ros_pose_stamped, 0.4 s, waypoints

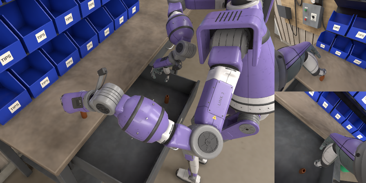R 313 85 160, -4 -3 -100, 100 6 -4, 30, tips 15 16 125, 15 78 125, 6 44 74, -10 40 66. L 472 492 324, 50 -50 -71, -72 -69 -2, 30, tips 15 -16 124, 15 -78 125, 6 -43 74, -10 -40 66. Camera 38 825 890, 33 -60 -73, -88 -48 0
right_pose: {position: {x: 0.3129, y: 0.0848, z: 0.1602}, orientation: {x: -0.686, y: -0.728, z: 0.024, w: 0.005}}
right_gripper: {position: 0.0299}
right_thumb: {thumb_x: 0.0147, thumb_y: 0.0159, thumb_z: 0.1247}
right_index: {index_x: 0.0151, index_y: 0.0780, index_z: 0.1255}
right_middle: {middle_x: 0.0062, middle_y: 0.0436, middle_z: 0.0743}
right_ring: {ring_x: -0.0100, ring_y: 0.0401, ring_z: 0.0662}
left_pose: {position: {x: 0.4723, y: 0.4922, z: 0.3239}, orientation: {x: 0.849, y: -0.367, z: 0.353, w: 0.142}}
left_gripper: {position: 0.0300}
left_thumb: {thumb_x: 0.0147, thumb_y: -0.0156, thumb_z: 0.1241}
left_index: {index_x: 0.0152, index_y: -0.0780, index_z: 0.1254}
left_middle: {middle_x: 0.0063, middle_y: -0.0434, middle_z: 0.0738}
left_ring: {ring_x: -0.0099, ring_y: -0.0403, ring_z: 0.0659}

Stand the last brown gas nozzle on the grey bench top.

right_pose: {position: {x: 0.2648, y: 0.0837, z: 0.0941}, orientation: {x: -0.677, y: -0.735, z: 0.036, w: 0.008}}
right_gripper: {position: 0.0301}
right_thumb: {thumb_x: 0.0147, thumb_y: 0.0156, thumb_z: 0.1247}
right_index: {index_x: 0.0151, index_y: 0.0782, index_z: 0.1255}
right_middle: {middle_x: 0.0062, middle_y: 0.0435, middle_z: 0.0743}
right_ring: {ring_x: -0.0100, ring_y: 0.0401, ring_z: 0.0663}
left_pose: {position: {x: 0.4724, y: 0.4921, z: 0.3242}, orientation: {x: 0.849, y: -0.367, z: 0.354, w: 0.142}}
left_gripper: {position: 0.0298}
left_thumb: {thumb_x: 0.0149, thumb_y: -0.0157, thumb_z: 0.1241}
left_middle: {middle_x: 0.0062, middle_y: -0.0437, middle_z: 0.0731}
left_ring: {ring_x: -0.0098, ring_y: -0.0403, ring_z: 0.0655}
